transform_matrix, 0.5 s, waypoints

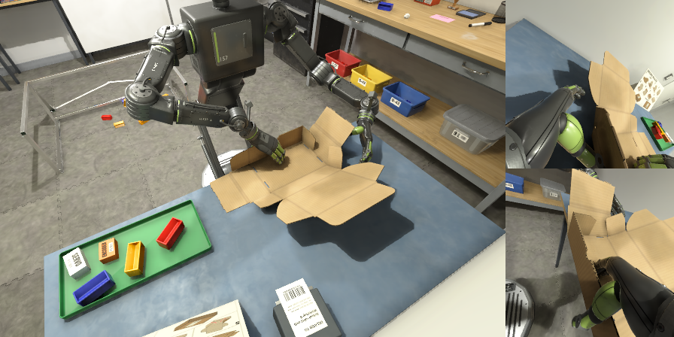R 419 -38 24, -19 6 -98, 62 78 -8, 96, tips 15 -8 123, 21 106 124, 4 107 125, -12 107 122, -28 104 102. L 581 208 72, -4 -97 -25, -99 0 16, 96, tips 15 34 109, 21 -123 113, 4 -124 114, -12 -124 110, -29 -119 90. Base. Camera 1061 -405 760, -61 29 -74, 47 88 -4
right matrix: -0.758 0.623 -0.190 0.419 0.626 0.778 0.056 -0.038 0.183 -0.077 -0.980 0.024; gripper: 0.096; thumb: 0.015 -0.008 0.123; index: 0.021 0.106 0.124; middle: 0.004 0.107 0.125; ring: -0.012 0.107 0.122; little: -0.028 0.104 0.102
left matrix: 0.152 -0.988 -0.037 0.581 -0.251 -0.003 -0.968 0.208 0.956 0.157 -0.248 0.072; gripper: 0.096; thumb: 0.015 0.034 0.109; index: 0.021 -0.123 0.113; middle: 0.004 -0.124 0.114; ring: -0.012 -0.124 0.110; little: -0.029 -0.119 0.090
base: 0.000 0.000 0.000

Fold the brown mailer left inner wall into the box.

right matrix: -0.750 0.622 -0.227 0.415 0.634 0.773 0.025 -0.041 0.191 -0.125 -0.974 0.013; thumb: 0.015 -0.008 0.124; middle: 0.002 0.106 0.127
left matrix: 0.154 -0.987 -0.037 0.582 -0.251 -0.003 -0.968 0.208 0.956 0.158 -0.249 0.072; thumb: 0.014 0.035 0.107; middle: 0.004 -0.124 0.115; little: -0.029 -0.120 0.090
